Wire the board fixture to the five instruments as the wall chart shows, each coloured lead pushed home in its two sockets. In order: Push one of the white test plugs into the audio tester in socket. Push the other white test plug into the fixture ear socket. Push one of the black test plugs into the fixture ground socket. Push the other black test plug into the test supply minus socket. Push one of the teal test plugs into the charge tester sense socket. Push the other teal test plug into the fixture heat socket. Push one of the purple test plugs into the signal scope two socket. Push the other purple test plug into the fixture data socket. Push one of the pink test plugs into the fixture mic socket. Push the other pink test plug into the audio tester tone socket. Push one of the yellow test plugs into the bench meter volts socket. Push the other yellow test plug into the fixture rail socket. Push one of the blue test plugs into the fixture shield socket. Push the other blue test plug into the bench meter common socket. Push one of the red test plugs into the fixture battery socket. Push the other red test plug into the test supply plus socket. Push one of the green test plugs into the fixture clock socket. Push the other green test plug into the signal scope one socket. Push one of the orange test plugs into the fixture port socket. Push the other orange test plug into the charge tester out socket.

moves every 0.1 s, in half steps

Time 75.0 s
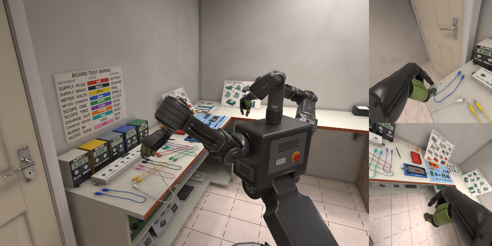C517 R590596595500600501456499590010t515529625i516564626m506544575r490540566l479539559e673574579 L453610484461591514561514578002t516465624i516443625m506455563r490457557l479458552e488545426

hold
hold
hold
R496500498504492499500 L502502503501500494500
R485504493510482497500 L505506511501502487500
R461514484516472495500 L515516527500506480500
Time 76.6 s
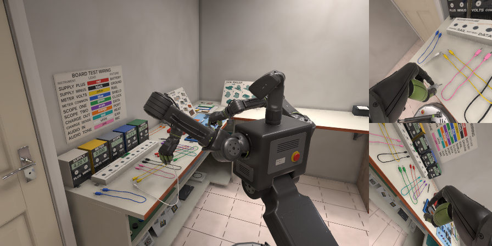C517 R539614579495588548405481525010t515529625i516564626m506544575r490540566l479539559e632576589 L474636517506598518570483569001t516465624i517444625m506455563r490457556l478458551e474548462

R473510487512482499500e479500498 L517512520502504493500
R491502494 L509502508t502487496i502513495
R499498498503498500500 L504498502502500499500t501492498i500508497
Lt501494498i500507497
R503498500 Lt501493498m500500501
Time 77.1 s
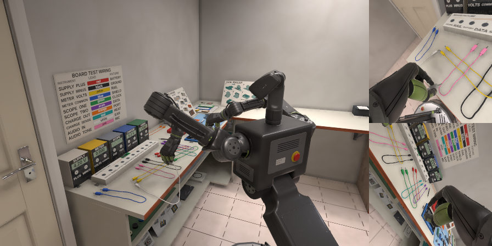C517 R536615578493585551404481519010t515529625i516564626m506544575r490540566l479539559e629575588 L475637519508598519570480568002t516466625i516443625m506455562r490457556l478458551e473548465

Ll500500501
Li501506498r500500501
R504496499
R504496499
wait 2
B500500501
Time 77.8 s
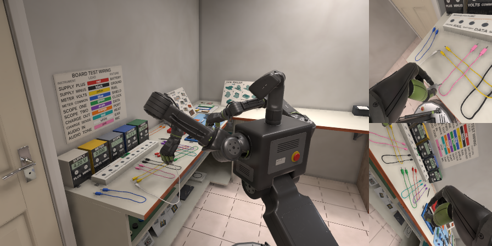C517 R536615578493586551404481519010t515529625i516564626m506544575r490540566l479539559e629575588 L475637519508598519570480568002t516466625i516443625m507455563r490457557l478458552e473548465

B502504508
B506511521
B509520535
B512527548
B515533558
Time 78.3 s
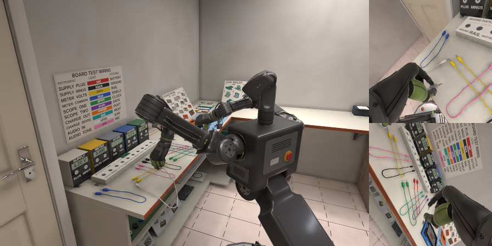C517 R514615570487586550402481507010t515529625i515564626m506544575r490540566l479539559e609575591 L461637504506598520561481576002t516466625i516443625m507455563r490457557l478458552e467548453

R498498497500500500500 B516537566
B517539571
B517540572
B516539569
B515535563
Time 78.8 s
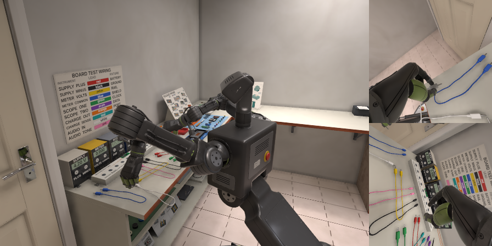C517 R469615544474586545404481481010t515529625i516564626m506544575r490540566l479539559e556575589 L435638466501598521539480590002t516466625i516443625m507455563r490457557l478458552e455548418

B513530555
B511524544
B508516530
B504508515
hold
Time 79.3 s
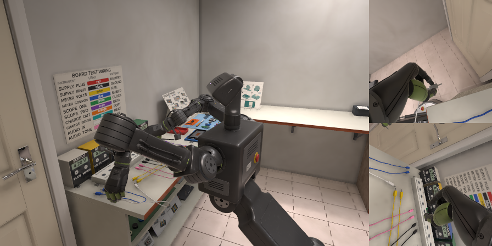C517 R452615528469586541407481469010t515529625i515564626m506544575r490540566l479539559e529575582 L427637446498598521528480594002t516466625i516443625m507455563r490457557l478458552e453548398

hold
hold
R499500498
hold
hold
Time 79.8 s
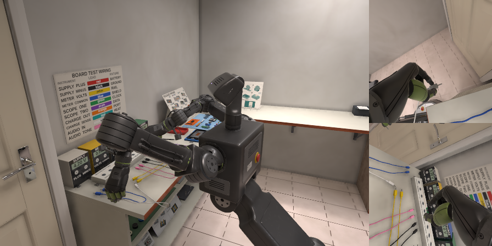C517 R452615528469586541407481469010t515529625i516564626m506544575r490540566l479539559e528575582 L427638446498598521528480594002t516466625i516443625m507455563r490457557l478458552e453548398

hold
hold
hold
hold
hold
R492506489504496502500 L499496506
